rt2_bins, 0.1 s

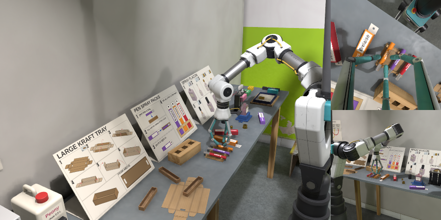R 478 -67 846, 0 0 -100, -15 99 0, 31, tips 0 -24 198, 18 10 198, -18 10 198. Base. Camera -229 1129 1621, 62 -68 -39, -75 -66 -5

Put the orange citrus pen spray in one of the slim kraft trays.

0 128 128 128 128 128 128 181 128 128 128 128 128 128 128 128 128 128 128 128
